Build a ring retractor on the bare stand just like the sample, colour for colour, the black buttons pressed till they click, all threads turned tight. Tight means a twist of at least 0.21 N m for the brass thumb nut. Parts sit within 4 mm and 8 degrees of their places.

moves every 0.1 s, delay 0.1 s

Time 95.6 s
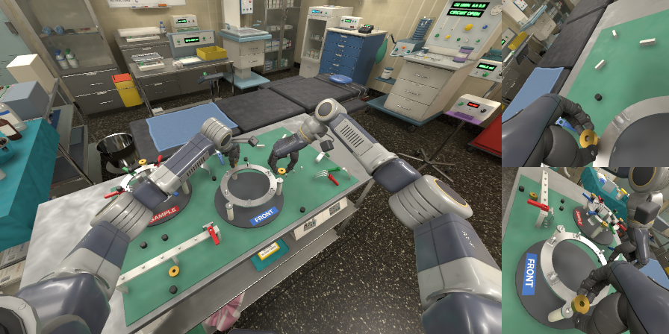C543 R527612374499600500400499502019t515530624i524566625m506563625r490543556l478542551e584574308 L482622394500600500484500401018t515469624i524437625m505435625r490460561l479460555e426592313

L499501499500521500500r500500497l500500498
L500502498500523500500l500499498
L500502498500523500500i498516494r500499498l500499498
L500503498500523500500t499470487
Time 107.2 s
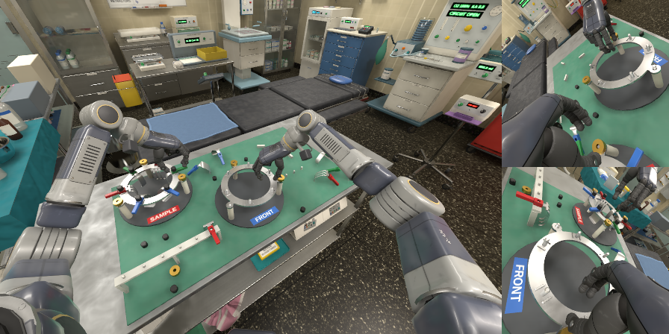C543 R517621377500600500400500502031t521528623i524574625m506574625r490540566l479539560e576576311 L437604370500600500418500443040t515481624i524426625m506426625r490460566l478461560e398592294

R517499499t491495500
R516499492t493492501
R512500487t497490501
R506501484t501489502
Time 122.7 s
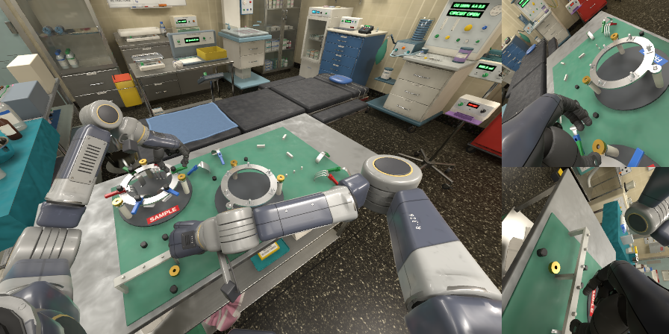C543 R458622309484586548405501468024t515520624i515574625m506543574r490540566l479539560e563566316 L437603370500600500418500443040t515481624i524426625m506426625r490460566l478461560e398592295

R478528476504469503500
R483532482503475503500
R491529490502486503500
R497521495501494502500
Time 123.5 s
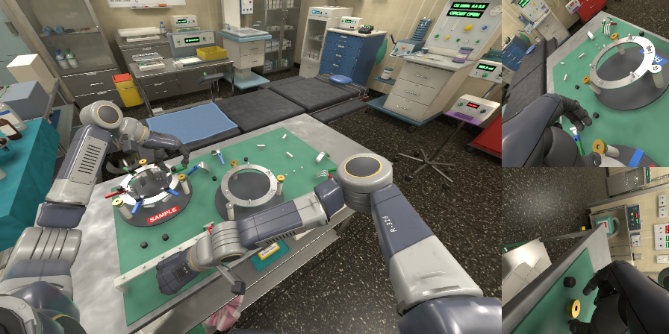C543 R448638300460582541428500431024t515520624i515574625m506543574r490540566l479539560e555567317 L437604370500600500418500443040t515481624i524426625m506426625r490460566l478461560e398592295

Lt500501500i500498501m500501500
Lt499508501i498490502m499509496
Lt499519502i495479502m499524480
Lt500526500i493475499m500529460
Lt501522497i494480496m500519461
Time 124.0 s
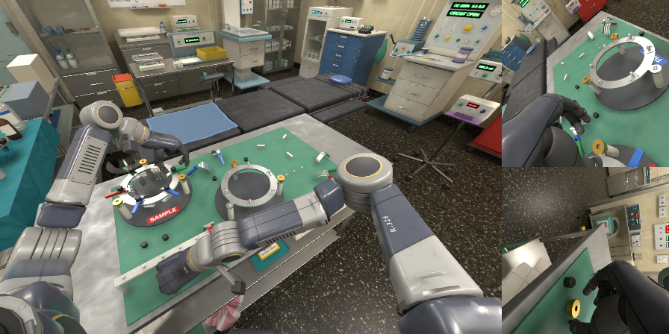C543 R448638300460582541428500431024t515520624i515574625m506543574r490540566l479539560e555567317 L437604370500600500418500443053t514495626i521409628m506445611r490460566l478461560e398592294

Lm501505474
Lm501500489
Li499498499m500500495
Lm500500498
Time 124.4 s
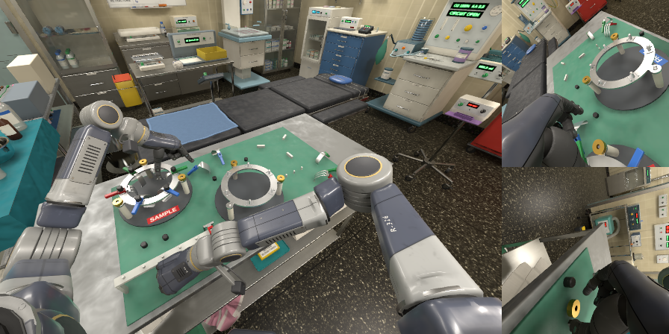C543 R448638300460582541428500431024t515520624i515574625m506543574r490540566l479539560e555567317 L437604370500600500418500443070t515511623i516396625m506456576r490460566l478461560e398592294

Lt500501500
hold
hold
hold
hold
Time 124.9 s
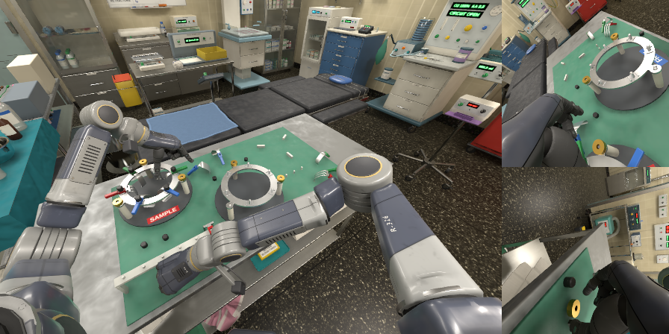C543 R448638300460582541428500431024t515520624i515574625m506543574r490540566l479539560e555567317 L437604370500600500418500443070t515512623i515398625m506456574r490460566l478461560e398592294

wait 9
R496504500 L506498507502500502500t500491501i500504500
R492509502500500499500t500504500i500497500 L513499518505501504500t500483501i500512500e505491512
R492511504t500512500i500489500 L521506531508502506500
R494510505t500511500i500489500e490500500 L527515541511502507500t500487500i500506499
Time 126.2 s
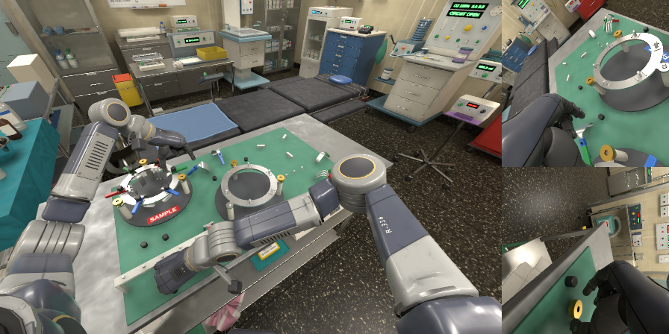C543 R445641302461582541428500431018t515524624i515571625m506543574r490540566l479539560e552567317 L441604379495600507417500444049t516497624i515410626m506456574r490460566l478461560e400589299

R497506502t500502500i500498500r500500499l500500499e494499500 L531521546512502508500t500486500i500509499
R500502500t501503499i501497499m500500498r500500498l500500498 L532523547513502509500t500485500i500512500
Rt501509497i502492497m500500497r500500497l500500497 L532524547514502509500t500488500i500512500
Rm500500497r500500497l501500497 L531525547514502508500t500491500i500512500
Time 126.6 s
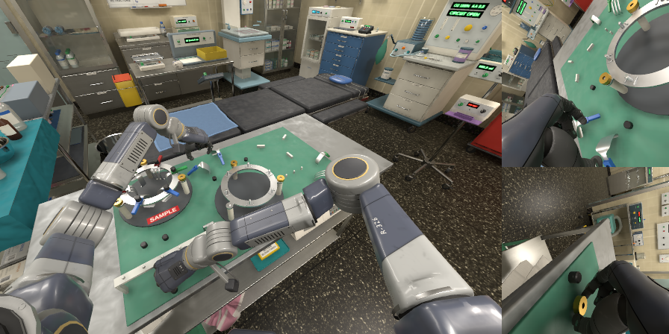C543 R444643303461582541428500431011t515529624i516566625m506543573r490540564l479539558e550567317 L454614400484595525416499446027t515481624i515422625m506456574r490460566l478461560e412589308

Rt501511497i501490497m500500497r500500497 L530526545514502508500t500501500i500503500
Ri501490498m500500497r500500497l501501498 L527525541513502507500t500495499i500507499m500500498r500500498l500500498
Rm500500497r500500497l500500498 L521522530510501505500t500498500i500504500m501500500r500500501l501500500
R502497497i501489497m500500497r500500497l500500498 L513517518507501503500t500497500i500505500m500500499r499500500l501500500
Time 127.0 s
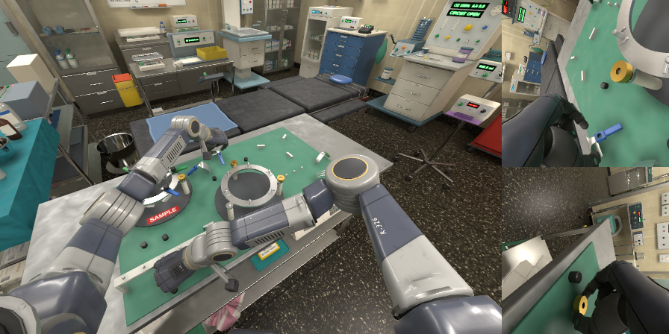C543 R444643302461582541428500431010t515529624i516565625m506544569r490540561l479540555e550567316 L465625418475588540414500448018t515476624i515430625m506456573r490460565l479461559e426588314

R505489494t501512497m500500497r500500497l500500498 L506509508504501502500i500501500m500500501r500500501l500500501
R508477490i501488497m500500497l500501498 Lt500496499i500504499
R512461486m500500497r499501498l500501498 Lt500501500i500499500
R517451487500502500500i502488497e520472501 Lt500496499i500504499m500500499r500500499l500500499
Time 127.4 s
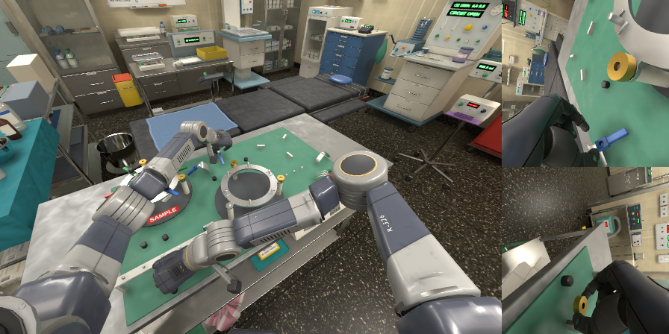C543 R447633299461582541428500431010t515529624i515565625m507544565r490540558l479541552e555563317 L466628421474586544414500449015t516474624i516433625m506457574r490460566l478461560e428588315

R524456508500512500500m500501498r500501499l500501499 Lt499501501i499498501m500500501r499500500l501500500
R529467531500524500500 Lm500500501
R531476545500530500500m500501499r500501499l500501499 Lt500502501r500500501
R532483551500532500500 L501500499t500501500
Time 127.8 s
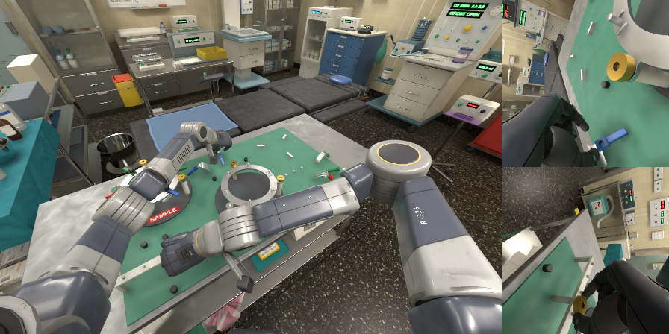C543 R461617313478582553408500461011t515529624i515565625m507545563r490542556l478542551e568559315 L466628421474586544414500449017t515475625i515431626m507457575r490460566l479461560e428588315

R532487552500533500500e525505494
R532488551501533500500e517503495 Le500497502
R530489550501532500500e511501497
R528492548500530500500 Le502497502
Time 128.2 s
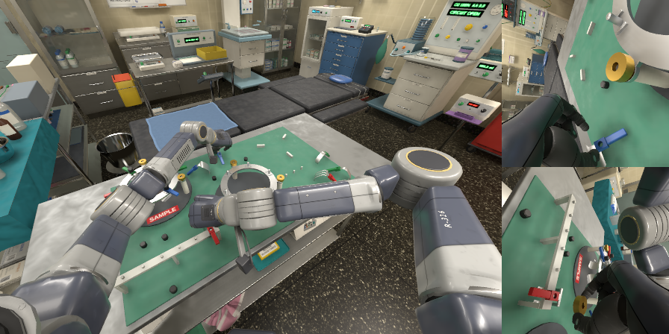C543 R474612333501582557400500503011t515529624i515565625m507545563r490542556l478542551e576560313 L466627421474586544414500449017t515476624i515430626m507457575r490460566l479461560e427587315

R522498537500523500500
R515501525501516500500
R508504511
hold
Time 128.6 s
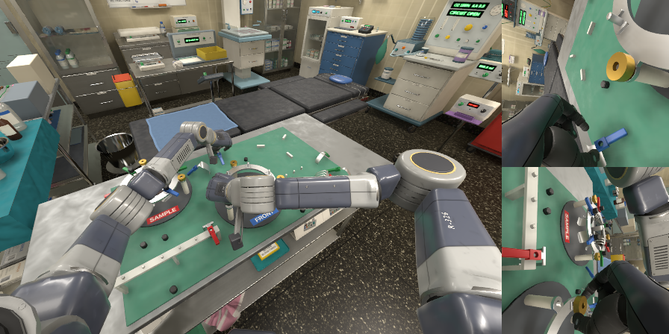C543 R482613345515582555404499528011t515529624i515565625m507545563r490542556l478542551e577562313 L466628420474586544414500449017t515476624i515430626m507457575r490460566l479461560e428588315

R500500498501500499500
R500499498
R500499498500500500500
hold
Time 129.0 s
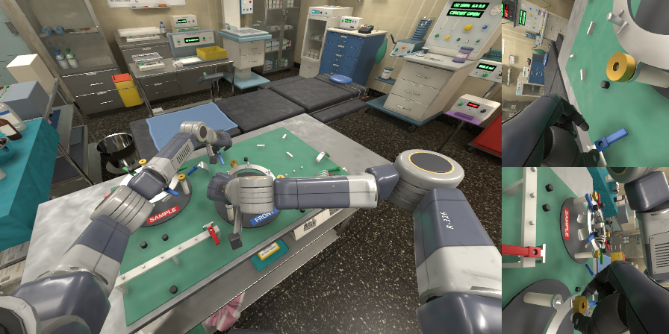C543 R482613345516582555404500528011t515529624i515565625m507545563r490542556l478542551e577561313 L466628421474586544414500449017t515476624i515430626m507457575r490460566l479461560e428588315

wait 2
R500500499 L502498498
hold
R500499499
hold
R500499499 L500499499
R500503499
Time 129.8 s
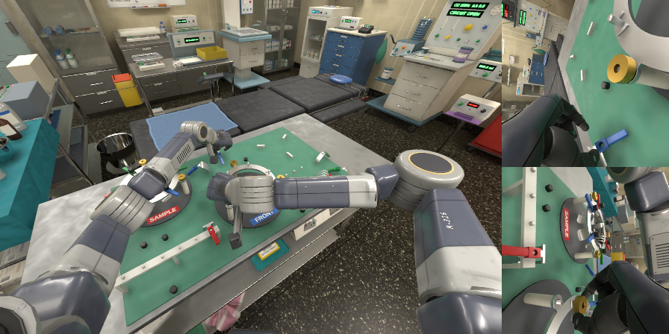C543 R482613345516582555404500528011t515529624i515565625m507545563r490542556l478542551e577562313 L466627420474586544414500449017t515476624i515430626m507457575r490460566l479461560e428588315

R500510500498500501500
R500514501
R501513500
R501511499
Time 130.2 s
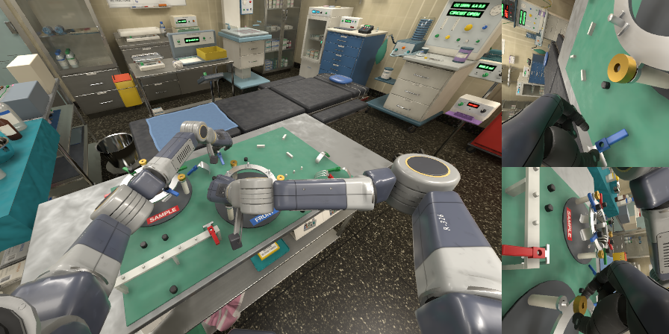C543 R482617346515583554404500528011t515529624i515565625m507545563r490542556l478542551e577565312 L466627421474586544414500449017t515476624i515430626m507457575r490460566l479461560e428588315

R500509499
R500506499
hold
hold
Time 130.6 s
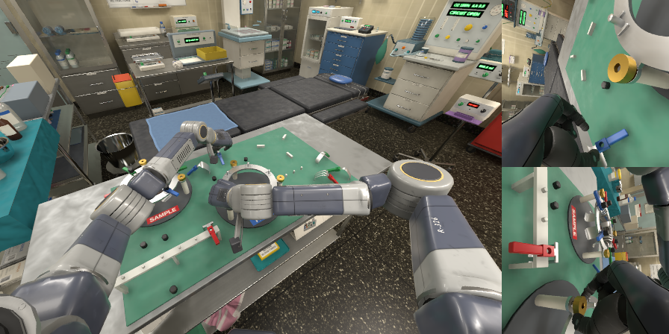C543 R482621346515583554404499528011t515529624i515564625m507545563r490542556l478542551e576567312 L466627421474586544414500449017t515476624i515430626m507457575r490460566l479461560e428588315

hold
Rt501507499i501494499r500501500
Rt500501500i500501500r500500499
Rt500499500i500502500r500499500
Rt500498500i500503500r500499500
Rt500497500i500503500
Rt500493500i500506500m500499503r500499502l500499501
Rm500499507r500499504l501497503
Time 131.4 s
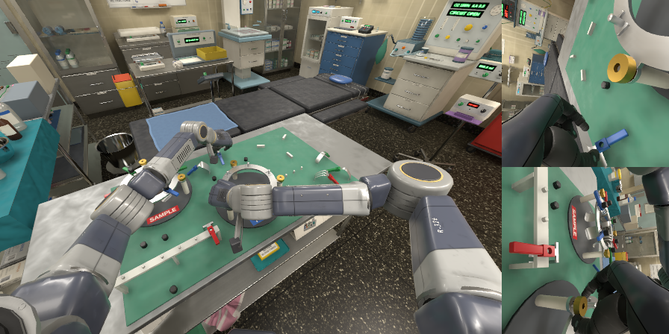C543 R482621346515583554404500528017t515525624i515569625m507545563r490541556l478542551e577567312 L466627421474586544414500449017t515476624i515430626m507457575r490460566l479461560e428588315

Ri500504500m500498507r500499507l500499504
Rm500500506l500499503
Rm500500505l500501504
Ri500501500r500500502l501499504
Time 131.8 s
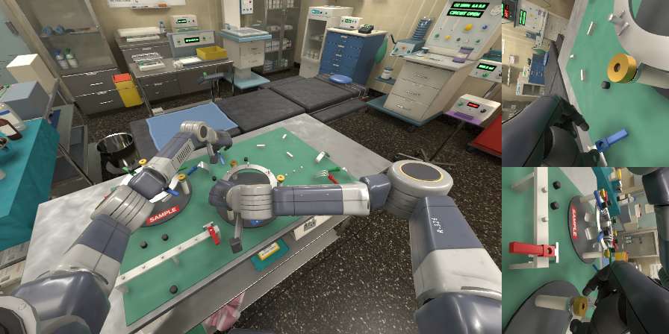C543 R482621346515583554404500528024t515520624i515573625m507543571r490540563l478540555e577567312 L466627421474586544414500449017t515476624i515430626m507457575r490460566l479461560e428588315

Rr500500502l501499504
hold
Rr500500502
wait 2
R501497499497500501500
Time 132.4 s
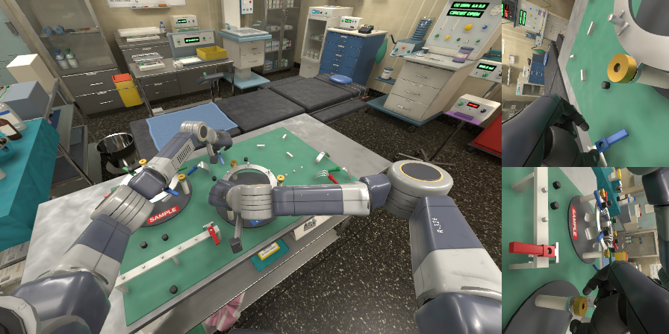C543 R482621346515583554404500528024t515520624i515574625m507543574r490540566l479539560e577567312 L466627421474586544414500449017t515476624i515430626m507457575r490460566l479461560e428588315

R501493500492500502500
R501490502486500504500
R501490503480500506500
R502492503476500507500
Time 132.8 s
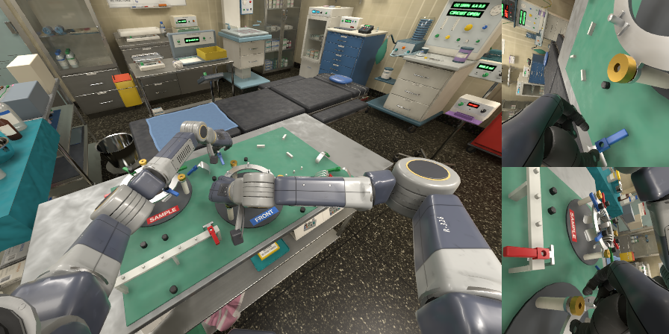C543 R482618346512591540404500528024t515520624i515574625m507543574r490540566l479539560e579564312 L466627421474586544414500449017t515476624i515430626m507457575r490460566l479461560e428588315

R502493504474500507500
R501494502477500507500e498508500
R499496500483500505500e498507500
R500498499490500503500 L500499498
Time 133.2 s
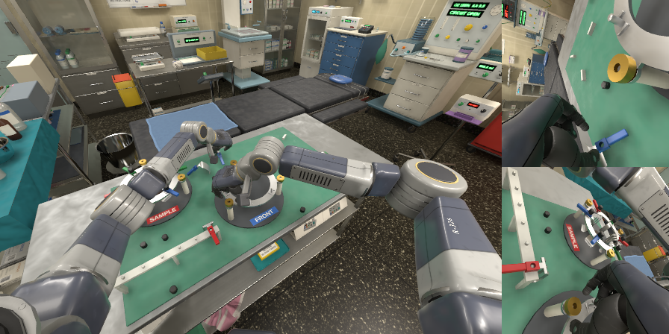C543 R482616347502600506404500528024t515520624i515574625m507543574r490540566l479539560e579567311 L466627421474586544414500449017t515476624i515430626m507457575r490460566l479461560e428588315

hold
R501500499499500500500
hold
hold
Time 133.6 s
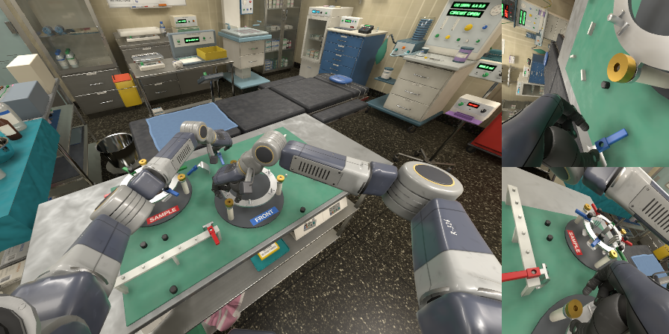C543 R482616347500600500404500528024t515520624i515574625m507543574r490540566l479539560e579568311 L466627420474586544414500449017t515476624i515430626m507457575r490460566l479461560e428588315

Rt500499500i500502501m500500501
Rt500492501i501509502m499501512
Rt500481501i504517501m498510532
R500499498t500474499i505525499m499538546
Rt500477498i506521498m501559536
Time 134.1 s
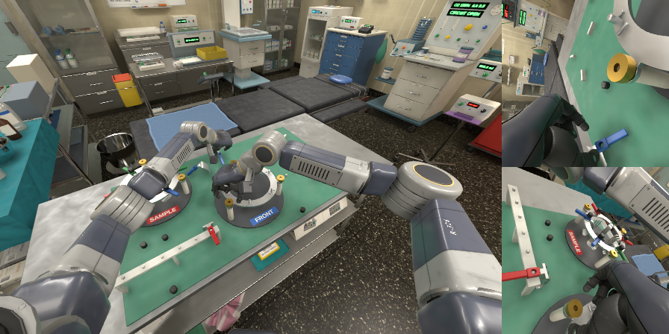C543 R482616347500600500404500528047t515506626i518588627m505548599r490540566l479539560e579568311 L466628420474586544414500449017t515476624i515430626m507457575r490460566l479461560e428588315

Ri505512498m502545516
Rm501527502
Rm500510499
hold
